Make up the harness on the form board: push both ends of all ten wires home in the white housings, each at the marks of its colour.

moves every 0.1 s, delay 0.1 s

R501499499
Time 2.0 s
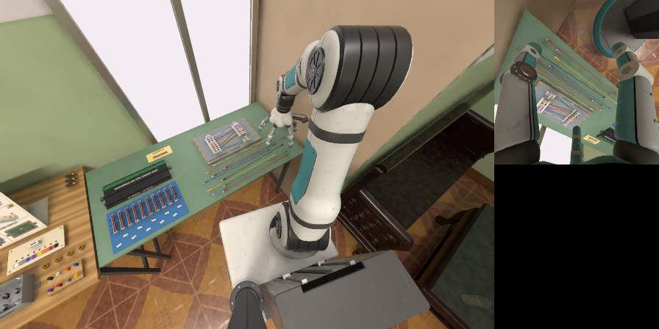C559 R537658389500600500405500470158t500410647i585472647m553573647r447573647l415472647e537536307

Ri502499499l498499499
Ri510497495l490497495
Ri519494490l481494490
Ri518494489l482494489
Ri517495487l483495487
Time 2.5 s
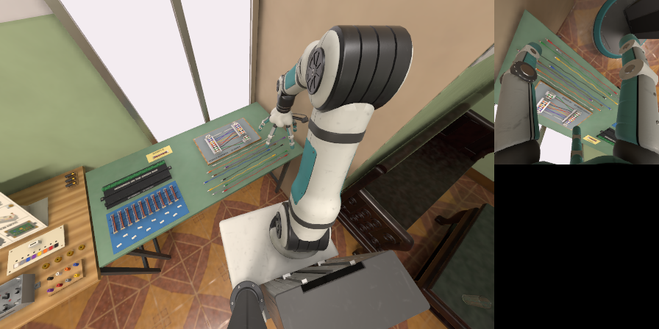C559 R537658389500600500405500470158t500410647i603466638m553573647r447573647l397466638e537536307

hold
Ri509497492l491497492
hold
Ri504498496l496498496
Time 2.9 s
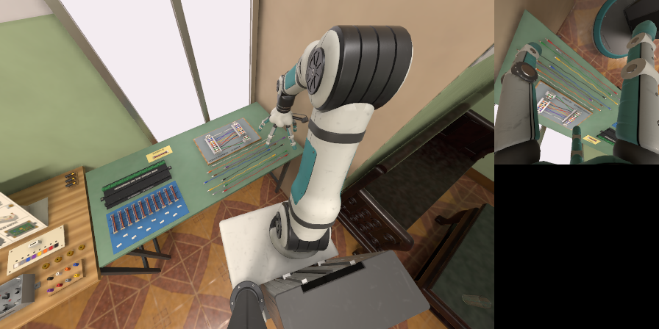C559 R537658389500600500405500470158t500410647i611464631m553573647r447573647l389464631e537536307

R499501500500509500500t500504500m498497500r502497500
R498504501500523500500t500507500m496494500r504494500
R497506502500532500500t500510500m494492500r506492500
R497506502500536500500t500510500m494492500r506492500
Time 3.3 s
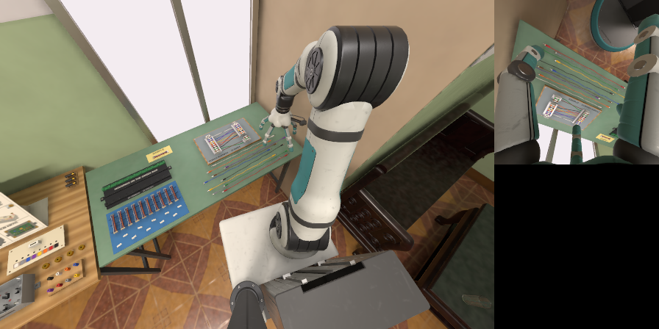C559 R536660390500600500400500499148t500418647i612463629m548566647r452566647l388463629e537536309

R496507502500537500500t500508500m494492500r506492500
R496507502501537500500t500506500m494492500r506492500
R496507503501537500500t500505500m494491500r506491500
R496506502500537500500t500506500m494491500r506491500
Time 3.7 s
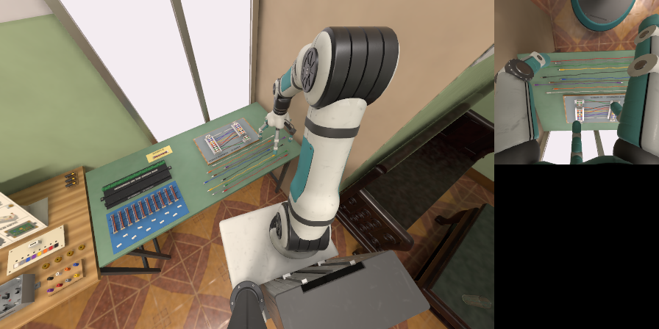C559 R534663392500600500415500553125t500427647i612463629m541556647r459556647l388463629e536538311

R496507502500537500500t500507500m494491500r506491500
R497507503500538500500t500508500m493491500r507491500
R497506503500538500500t500508500m493491500r507491500
R497506502501537500500t500508500m493491500r507491500
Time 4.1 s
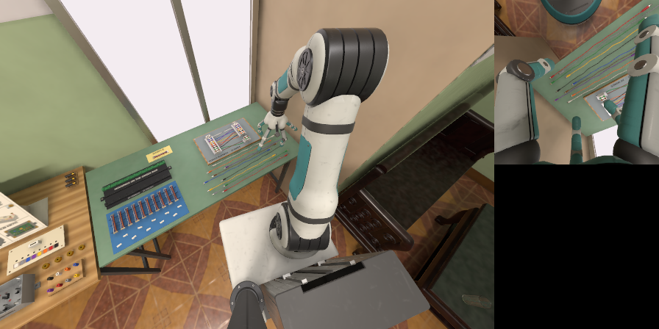C559 R532667393501600499457501590101t500437647i612463629m533545647r467545647l388463629e535539315

R496507502501537500500t500508500m493491500r507491500
R496507502500537501500t500508499m493491496r507491496
R496507503500537501500t500508499m493491492r507491492
R497507503500537500500t500509500m494491489r507491489
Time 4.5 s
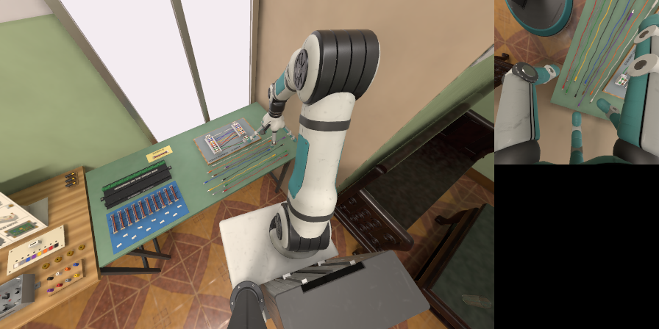C559 R530670394500600500512500599074t500447646i612463629m524533643r476533643l388463629e535541318

R496506502500538500500t500510499m494491490r506491490
R496506502500538500500t500511494m494492493r506492493
R496507502500537500500t500511491m494491497r506491497
R497507503500537500500t500511489m494492499r506492499
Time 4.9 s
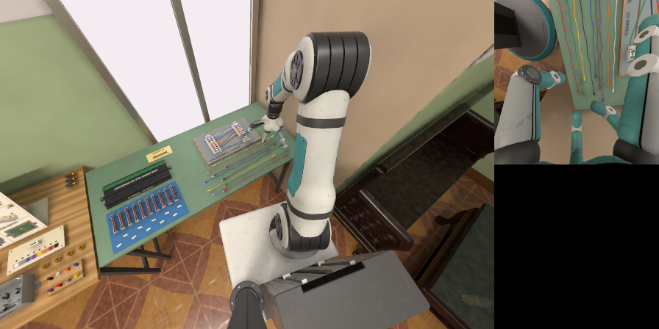C559 R528673396500600499564500577047t500461641i612463629m517523633r484523633l388463629e534543320

R497507503501537500500t500510492m494492500r506491500
R497507502501537500500t500510495m497495499r503495499
R496506502500538500500t500508498m497495499r503495499
R496506503500538500500t500506500m498497500
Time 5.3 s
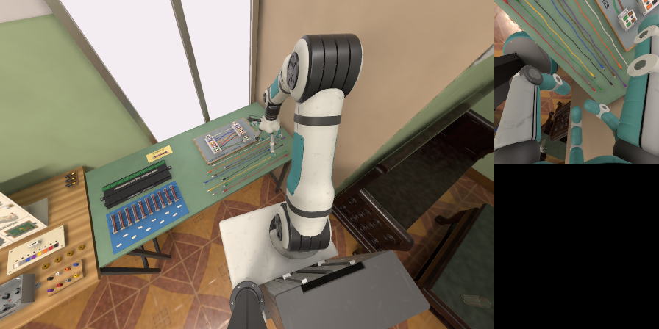C559 R527677397500600500595500531026t500474633i612463629m511515633r489515633l388463629e533544323

R496507503500537500500t500505500m498498500
R496507502500537500500t500506500r501499500
R496507502500537500500t500505500
R497507502500537500500t500505500
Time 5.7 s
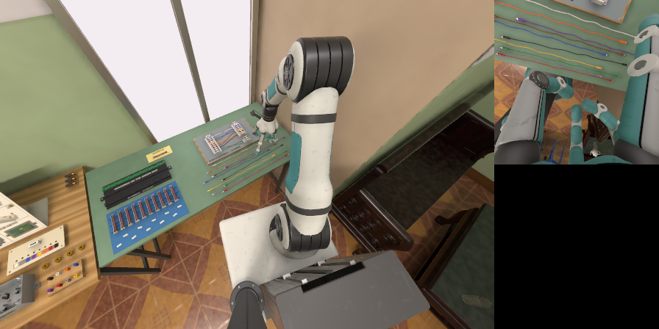C559 R525680399500600499597500475018t500481633i612463629m510513633r490513632l388463629e532547326

R497506502501538500500t500502498i499501501m498497498r502498498l501501501
R496506503501538500500t500501500i501500500m500499500r500500501l499500500
R496506502500535500500t500501500
R497506502500531500500t500501501m501501501r499501501
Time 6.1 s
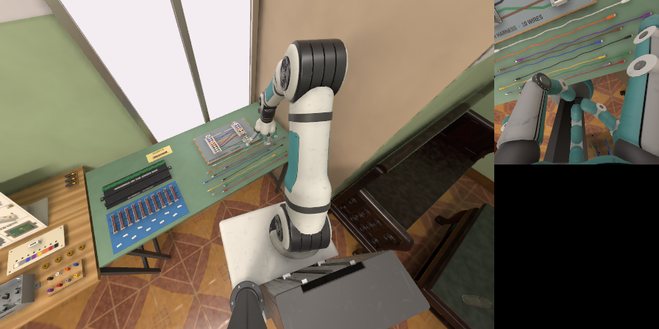C559 R523683400500600500569500427015t500483632i613463629m509512632r491513633l387463629e531548329

R498504501500522500500
R500501500
hold
hold
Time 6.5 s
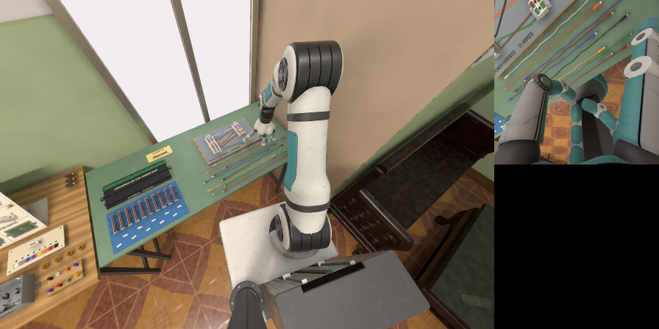C559 R522684401500600499553500415016t500484633i612464630m510513633r490513633l388464630e530549330

hold
hold
hold
R501498498
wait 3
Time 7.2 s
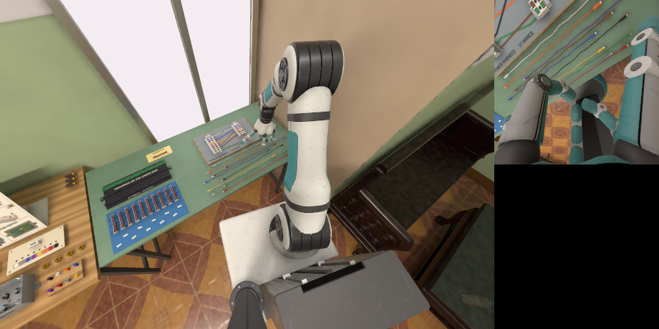C559 R522684400500600500554500416016t500484633i612464630m510513633r490513633l388464630e531549329

B501499500
B506495500
B515488500
B525480500
B534473500
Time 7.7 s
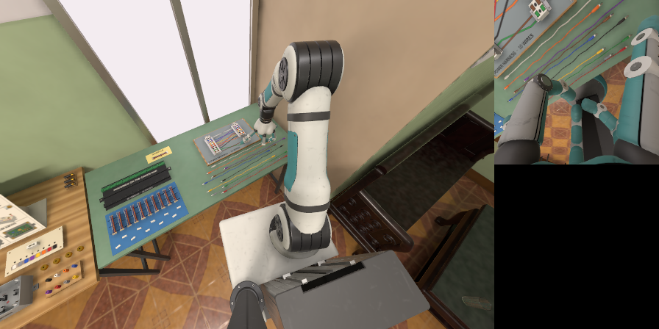C559 R523684401500600500554500416016t500484633i612464630m510513633r490513633l388464630e532549333

B541467500
B544464501
B545463501
B544465500
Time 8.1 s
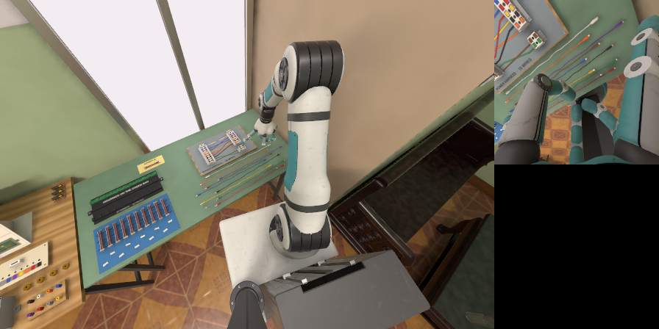C559 R522684401500600499554500416016t500484633i612464630m510513633r490513633l388464630e532549332

B540468500
B534473500
B527478500
B518486500
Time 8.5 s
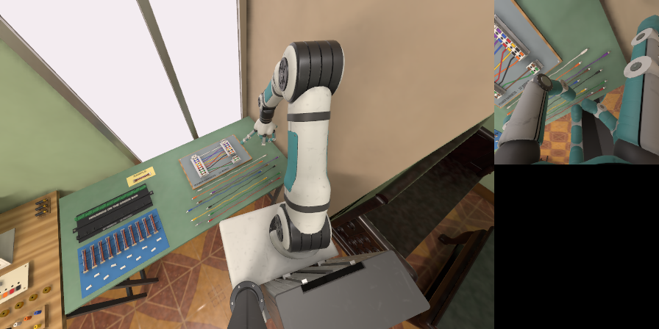C559 R522684400500600499554499416016t500484633i612464630m510513633r490513633l388464630e531549330

B507494500
hold
hold
hold
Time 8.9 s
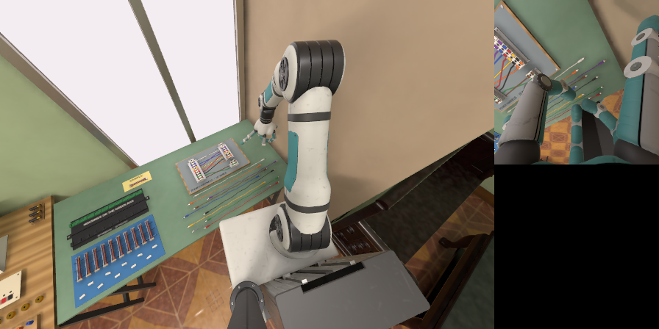C559 R522684400500600500554500416016t500484633i612464630m510513633r490513633l388464630e531549329

hold
hold
hold
hold
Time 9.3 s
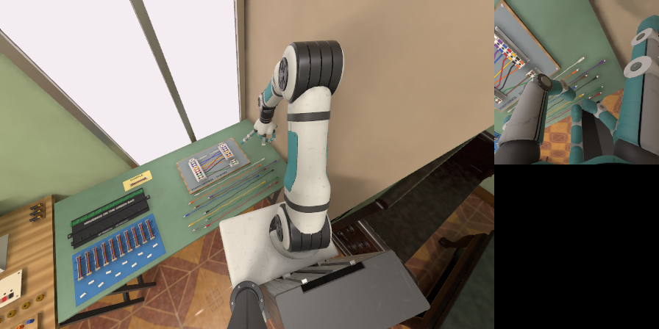C559 R522684400500600499554499416016t500484633i612464630m510513633r490513633l388464630e531549329

hold
R501503499e500504501
R501509499e500511501
R501516499e500518501
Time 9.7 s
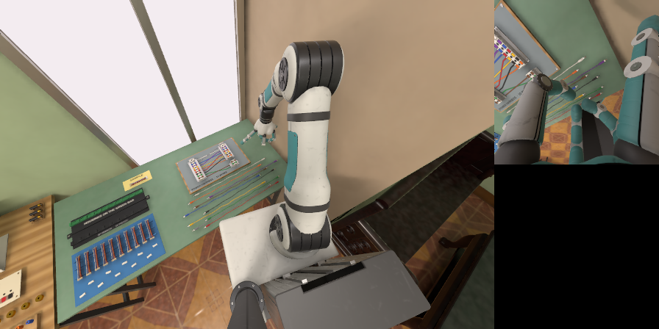C559 R522684400500600499554500416016t500484633i612464630m510513633r490513633l388464630e531549330

R500522499e500522502
R500525499e499524504
R501523500e500522502
R501521500e500522501
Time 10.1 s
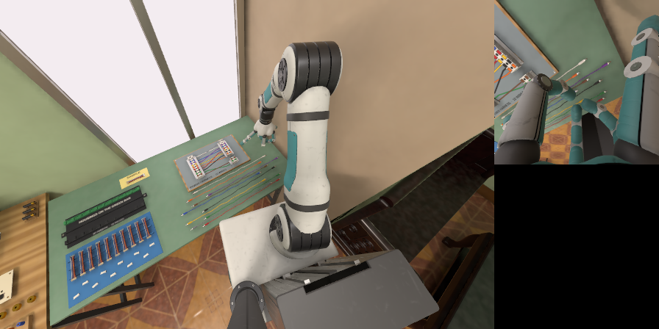C559 R522686400500600499554499416016t500484633i612464630m510513633r490513633l388464630e530550330

R501519499e500521500
R500519499e500520500
R501519499e500520500
R501519499e500521500
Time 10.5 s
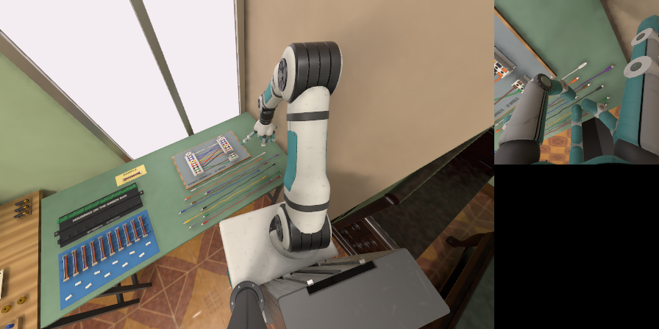C559 R522686400500600499554500416016t500484633i612464630m510513633r490513633l388464630e530550330

R501518499e500521500
R500515499e500519498
R500509499e500514497
hold
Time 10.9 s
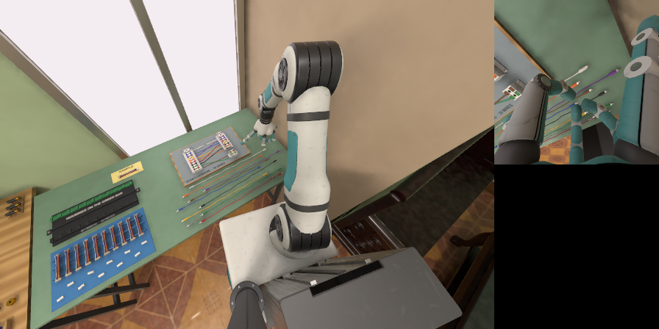C559 R522684400500600500554500416016t500484633i612464630m510513633r490513633l388464630e531549329

hold
hold
R501500500
hold
R502505500500498500500
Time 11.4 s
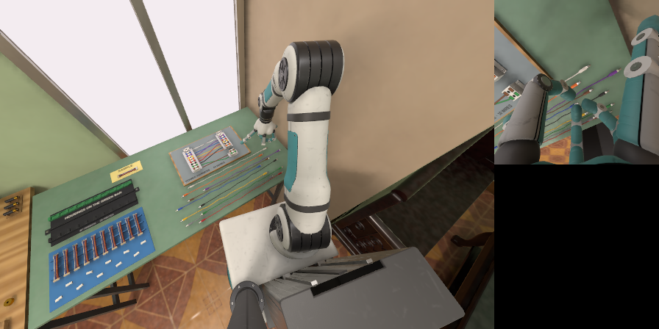C559 R522684401500600500554500416016t500484633i612464630m510513633r490513633l388464630e531549329

R504517501500494500500
R505529502500491500500
R506537503501488500500
R507539503501487500500
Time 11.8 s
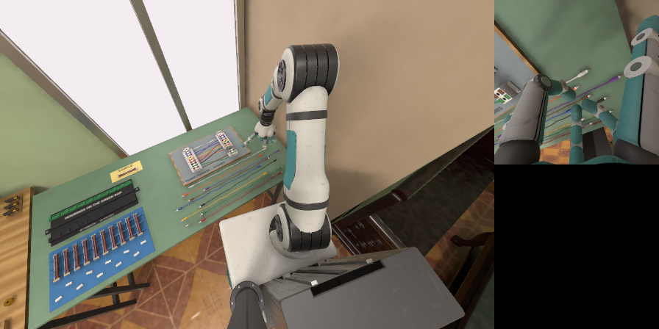C559 R524693402500600499562499421016t500484633i612464630m510513633r490513633l388464630e531555336

R507537503500489500500
R505530502500492500500
R502521500
R501512499501498500500
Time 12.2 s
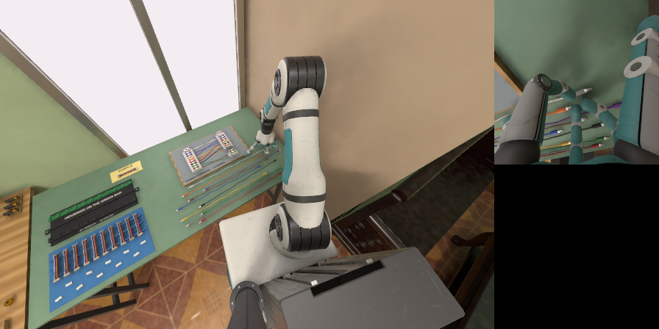C559 R526708403500600499573499432016t500484633i612464630m510513633r490513633l388464630e531564343

R500505500
R500502500t500501500m499499500r501499500
Rt500504500m497496500r503497500
Rt500504501
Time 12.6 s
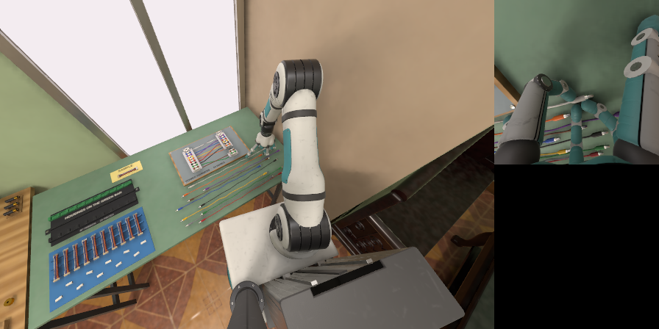C559 R526710403500600500574500432014t500485632i612464630m509512632r491512632l388464630e531565345

Rt500504501m498497501r502497501
Rt500498501m501501501r502497501
Rr503496500
hold
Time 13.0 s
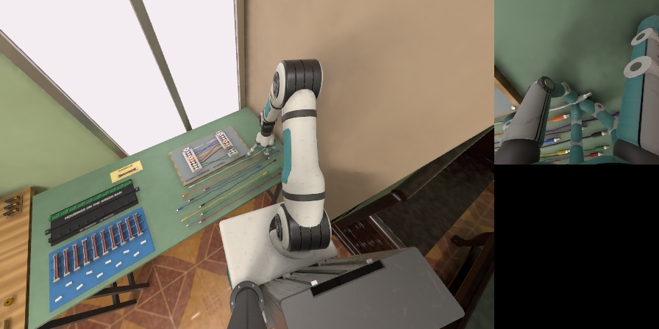C559 R526710403500600500574500432007t500488632i612464630m508510632r494508632l388464630e531564344

Rt500501500m499500500r500501500
Rt500504498i499500501m497498498r501500499l501500501
Rt500506496i495502504m496496497r502498497l505502504
Rt500506497i493503506m496495497r503496497l507503506
Ri494502505l506502505
